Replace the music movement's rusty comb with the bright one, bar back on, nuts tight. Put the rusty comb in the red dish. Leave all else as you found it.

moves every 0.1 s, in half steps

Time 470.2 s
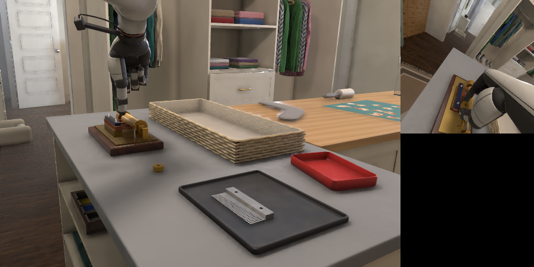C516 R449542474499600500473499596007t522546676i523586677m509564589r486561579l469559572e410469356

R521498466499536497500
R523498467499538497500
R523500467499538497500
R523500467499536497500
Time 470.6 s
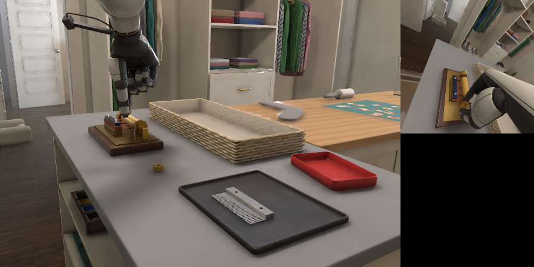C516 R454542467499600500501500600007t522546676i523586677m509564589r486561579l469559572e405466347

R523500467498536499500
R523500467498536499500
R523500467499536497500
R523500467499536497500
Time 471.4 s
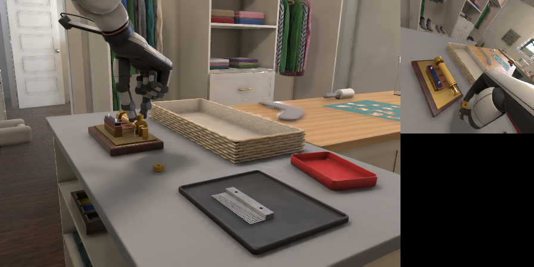C516 R463542454499600501552500585007t522546676i523586677m509564589r486561579l469559572e397464335

R516520477497536498500
R514526480497538498500
R510532482498538499500
R509536484498536499500
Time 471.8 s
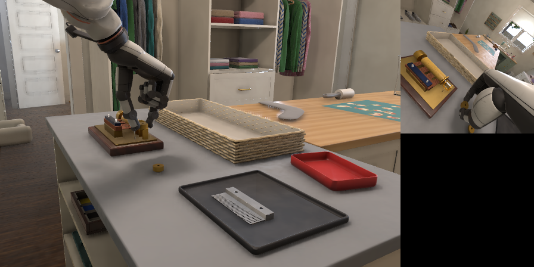C516 R467547449499600501577500564007t522546676i523585677m509564589r486561579l469559572e397464335

R509536487497536498500
R510538485497538498500
R510536485498538499500
R510538485498538499500
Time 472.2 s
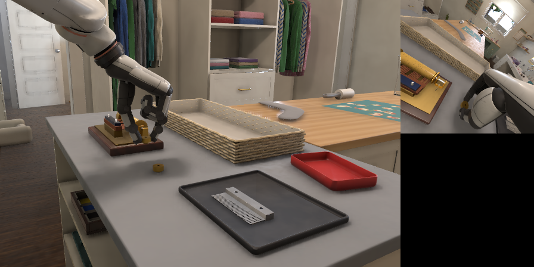C516 R469555446499600501592500540007t522546676i523585677m509564589r486561579l469559572e398464338

R508532488498532499500
R507530490497528501500
R506526492497520501500
R503524492498512499500
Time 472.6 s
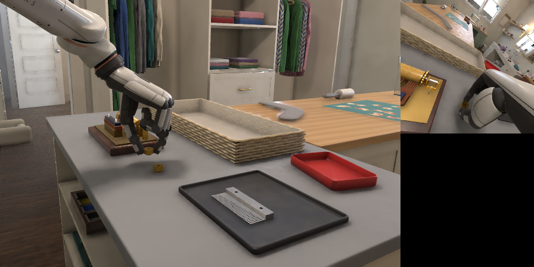C516 R471561444499600501598501520007t522546676i523585677m509564589r486561579l469559572e400465343

R501522496498506499500
R499522497t502509498i501491497
Rt500503499i500497499
Rt500499500i500501500
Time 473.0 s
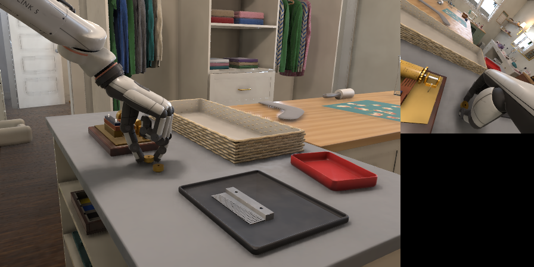C516 R471565443500600500599500517008t522546676i523586677m509564589r486561579l469559572e401465345

R500500500t500499500i500501500
Rt500498500i500502500
Rt500498500i500502500
R499502497t500494500i500506500m500499502r500499502l500499502
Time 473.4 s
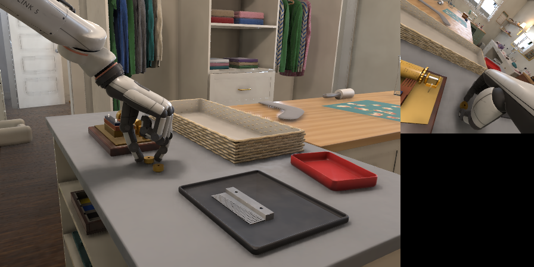C516 R471565443500600500599500517011t522543676i523588677m509564589r486561579l469559572e401465345

Rt500490500i499510500m500501505r500496504l500500504
Ri499509501m500499506r500498508l501497507
Ri499506501m500498511r500499506l501499504
Rm500499507r500500504l501498506
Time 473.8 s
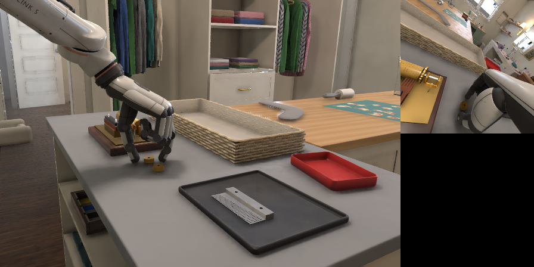C516 R471565443500600500599500517025t522534676i522599678m509563597r486558587l469557579e401465345

Rm500501505r500500503l501498504
Rt500499501m500500503r500500503l501498504
Rm500500503r500500503l500500502
Rm500500503r500500503l500500502
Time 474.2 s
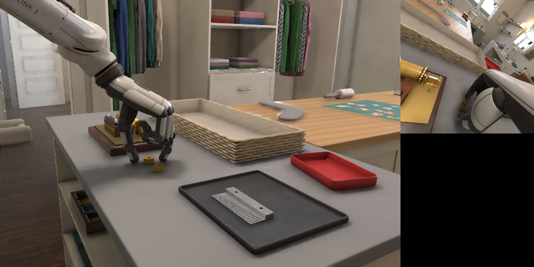C516 R471565443500600500599500517027t521533677i522600678m509562603r486557590l470555583e401465345

Rm500500503r500500503
hold
hold
hold
R500502500
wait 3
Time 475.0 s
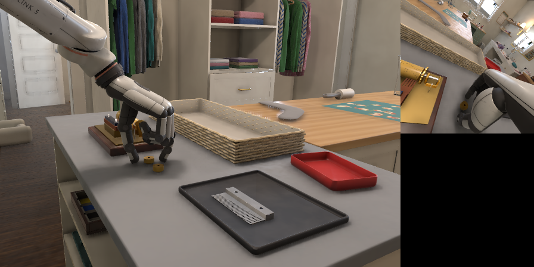C516 R471565443500600500599500517027t521533677i522600678m509562605r486557593l469555585e401465345

R498482499t500502500i500498500
R496460502500498500500t500506499i500495499m500500499r500500499l501500499
R488438514501494498500t501510498i501490498m500499495r500500496l501501496
R477430526501488498500t500502500i500498500m500500501r500500501l501500500
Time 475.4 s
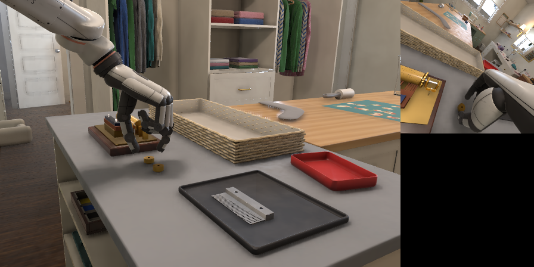C516 R470557445500600500598500519018t522538676i522595677m509562603r486557592l470556583e400465343

R464426541501484498500t500501500i499500500m500500502r500500501l500500501
R454438553499482497500t500504499i500496499m500501499r500500499l500500499
R445460566499482497500t499498500i499501500m500500501r500500501l500500501
R437484573501482498500
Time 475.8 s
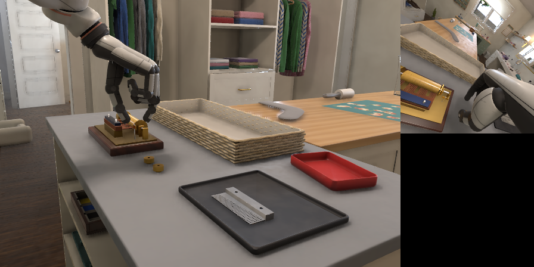C516 R461543456503600500595497532014t522541675i522593677m509562603r486557592l470556583e399465344

R434498578503482499500
R435502577503484499500
R440504570503486499500
R445504562503486499500
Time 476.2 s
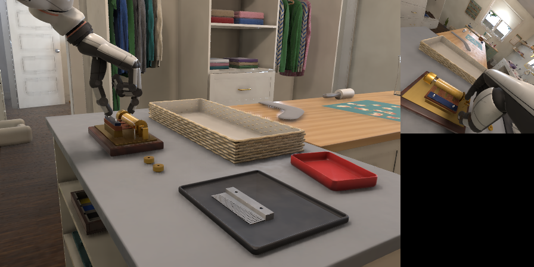C516 R448543471504600501591496542020t521537676i521596678m509561605r486557594l470555585e399467353

R459508549503488499500
R473510532503492499500
R488510514
hold
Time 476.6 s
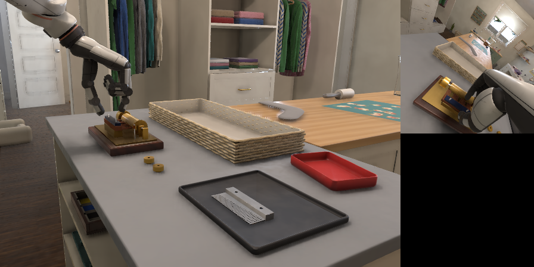C516 R440544481505600502587495548020t521537676i521596678m509561605r486557594l470555585e398468358

R501502498
hold
hold
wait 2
R499510504500498500500
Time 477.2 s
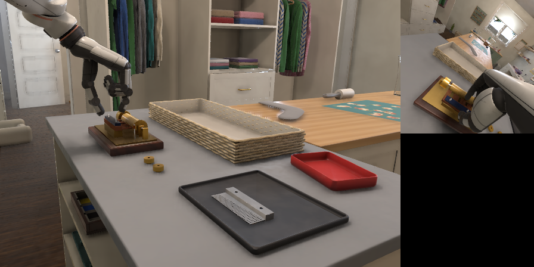C516 R440544481505600503587495548020t521537676i521596678m509561605r486557594l470555585e398468358

R498520511
R499526509
R501524503
R501522498
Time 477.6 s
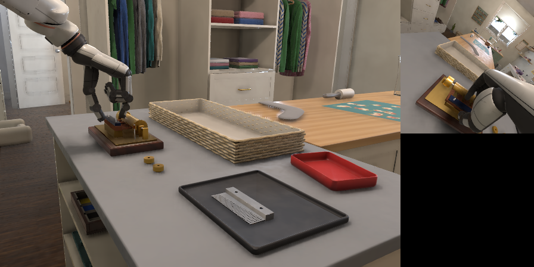C516 R440549483505600502587495549020t521537676i521596678m509561605r486557594l470555585e398469361

R501522496
hold
R499504497
hold
Rt500502500i500499500
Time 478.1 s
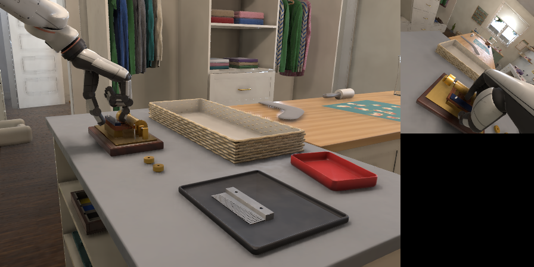C516 R440551483505600502587495549020t521537676i521596678m509561605r486557594l470555585e398469361

R501502498t500507500i500493500
Rt500511500i500489500
Rt500510500i501489500
Rt500510500i501490500
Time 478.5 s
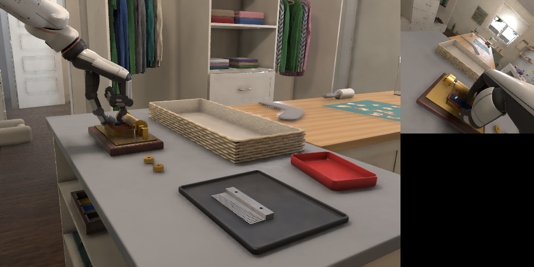C516 R440552483505600502587495549005t521547676i522586678m509561605r486557594l470555585e398469361

Rt500501500i500498500m500500499l500500499
Rt501504498i501494498m500500497r500500497l500501497
Rt501509496i502489496m500499495r500500496l501500496
Rt501512496i502488496m500500495r500500496l501501496
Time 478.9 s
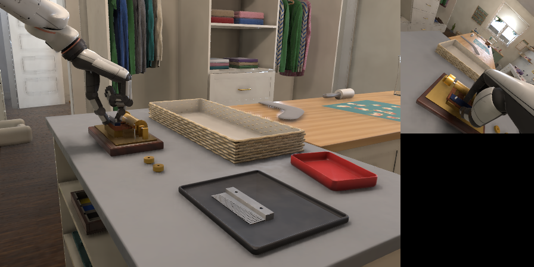C516 R440552483505600502587495549001t522550676i523583678m509561603r486557591l470556582e398469361

Rt501512497i502487496m500500495r500500496l501501496
Rm500500495r500500496l501501496
Rm500500496r500501496
Rm500500496r500501496l500501497
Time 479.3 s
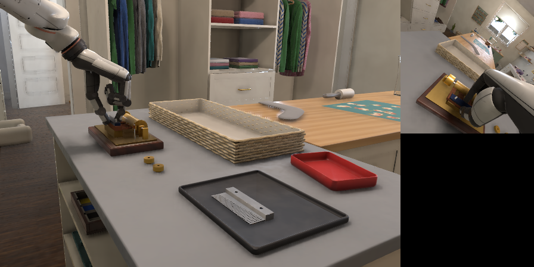C516 R440552483505600502587495549000t522550676i523582678m509562597r486557586l470557577e398469361

Rm500500496r499501496l500501497
Rm500500496r499501496l500501497
Rm500501496r499501497l500501497
R499496497
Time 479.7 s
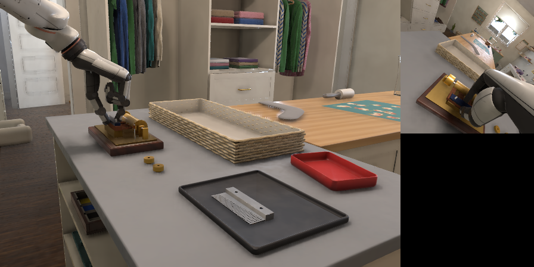C516 R440552483505600502587495549000t522550676i523582678m510562592r486558582l470558574e398469361

R499490497m500501498r500502498l500501499
R501486498
R501484498
R499482497
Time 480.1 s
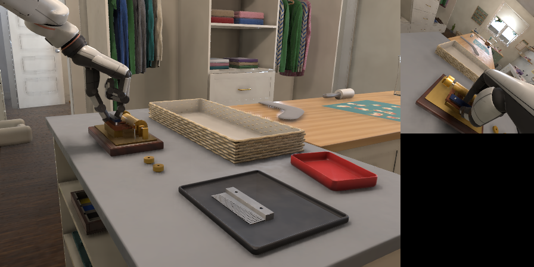C516 R440549483505600502587495549001t522550676i523582678m510563590r486560580l469559572e398469360

R501478496
R507472490
R516468480
R532478461
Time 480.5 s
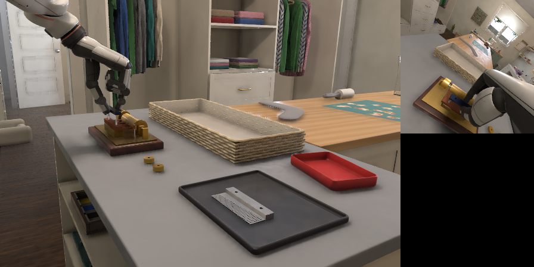C516 R441544482505600502587495549001t522550676i523582678m510563590r486560580l469559572e398468358

R546492444
R556498429
R561498423
R562500421
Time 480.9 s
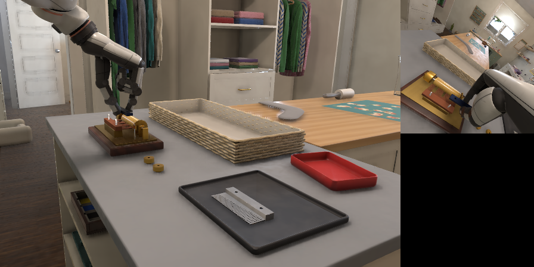C516 R451542469504600503587495549001t522550676i523582678m510563590r486560580l469559572e399465346

R563500419500500500500
R562500421
R561502423
R559514424
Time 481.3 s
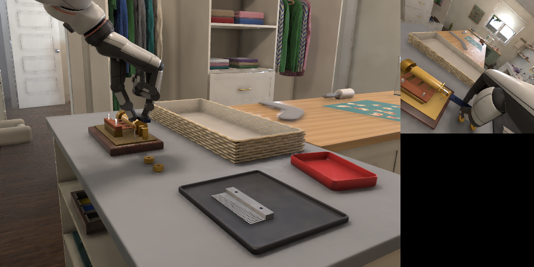C516 R464542452504600503587495550001t522550676i523582678m510563590r486560580l469559572e396464334

R555528431
R543546445
R529556462
R517554475498500499500
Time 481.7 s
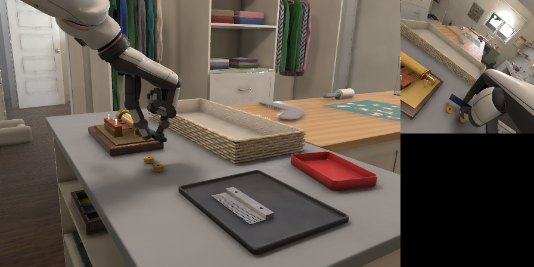C516 R476551438504600503587495549001t522550676i523582678m510563590r486560580l469559572e395464331

R509542487
R503522495
hold
hold
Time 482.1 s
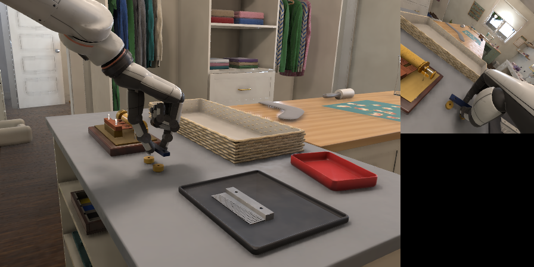C516 R477556436504600503587495550001t522550676i523582678m510563590r486560580l469559572e395464331

hold
hold
R492510502500498500500
R486518503500496500500
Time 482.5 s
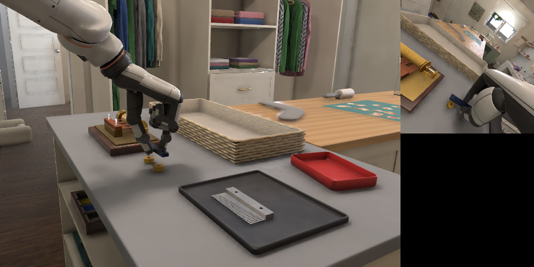C516 R476557437504600502586495551001t522550676i523582678m510563590r486560580l469559572e395464331

R489524502
R494524501500498500500
R497524501
R498520499t501509497i501491497m500501499r500501499
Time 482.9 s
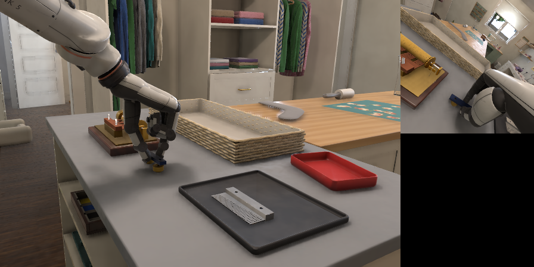C516 R475562437504600502585495552001t522550676i523582678m510563590r486560580l469559572e396464333

R498512499t500503499i500497499m500500499r500501500
Rt500499500i500501500m500499500r500499500
Rt500499500m500499501r500499500
Rt500498500i500502500
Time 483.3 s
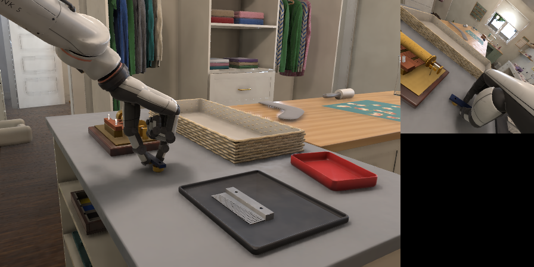C516 R474563437504600502585495552003t521548676i522584678m510563590r486560580l469559572e396464333

Rt500498500i500502500
Rt500495500i499506500m500500502r500500502l500499502
Rt500489500i499511500m499500505r500499502l500500504
Ri499510500m499499505r500498508l500499505
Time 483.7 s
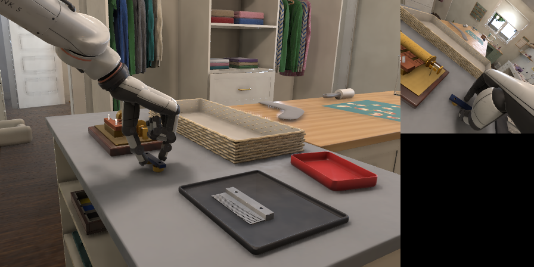C516 R475563437504600502586495552016t521540676i522593678m509563594r486559582l469559575e396464333

Rm499499511l502496506
Rl501497507
Ri500501500m500500507r500500503
Rt500499501m500500503r500500503
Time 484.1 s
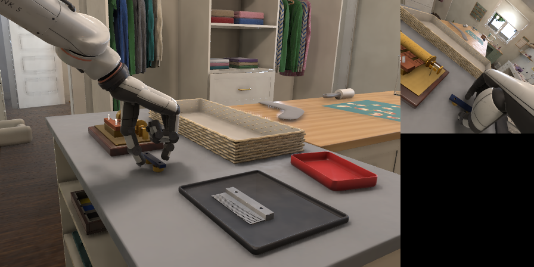C516 R475563437504600502586495552022t521536676i522597678m509561603r486557589l469556583e396464333

Rm500501502l501500502
Rm500501502r499500503
Rr499500503
Rm500500501
R500500500
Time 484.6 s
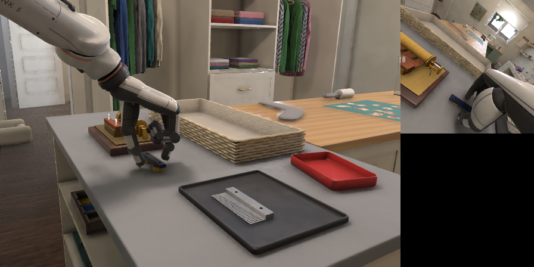C516 R475563437504600502586495552023t521536677i522598678m509562605r486557593l470556584e396464333

R500486500r500500501
R500472500500498500500t500497500i499502500
R495464504500488500500t500492500i499508500
R493464510500480500500t501487500i500513500
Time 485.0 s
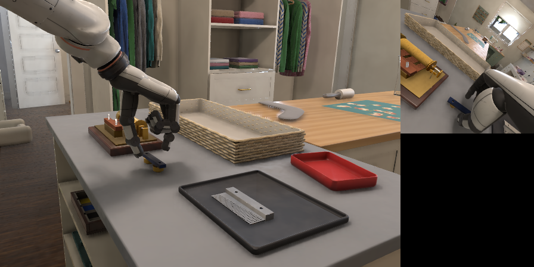C516 R474558438504600503583495555027t521532677i521600678m509562606r486557594l470556584e395464331

R491464513500474500500t500484500i500516500
R490462515501470503500t500483500i500517500
R489462516501470503500t500482500i500517500
R486466520500470500500t500482500i500517500
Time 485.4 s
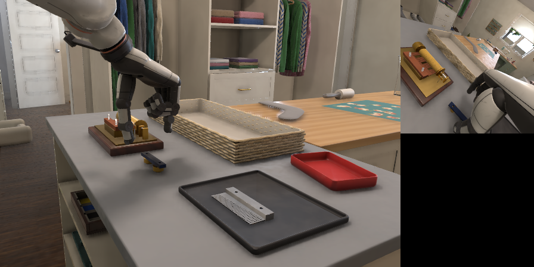C516 R471548442503600503568496573063t521509677i521625678m509562606r486557594l470556584e394464330

R483472525500468500500t500482500i500517500
R481482528501468503500t500486500i500513500
R478492531501470503500t500492499
R476498535501470503500
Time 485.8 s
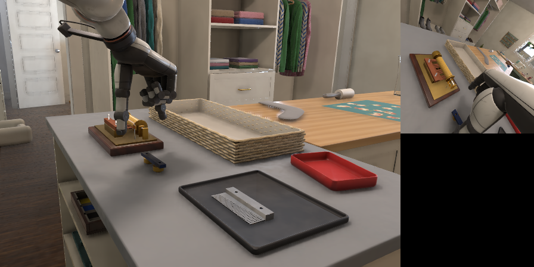C516 R467544448502600503549497587088t521492677i521641678m509562606r486557594l470556584e395464332

R475502536499468502500
R474504538500468500500
R472504537502470501500
R472504537501470503500
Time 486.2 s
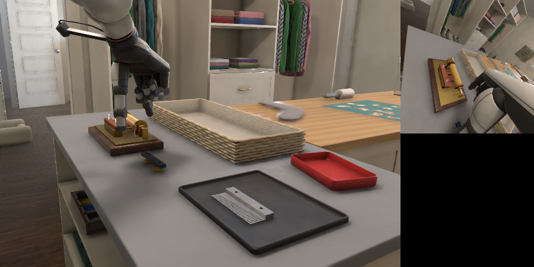C516 R462544456502600502529497596089t521491676i521641678m509562606r486557594l470556584e399464337

R472504537501468503500
R474504538501470503500
R474504538499470502500
R471504538499468502500
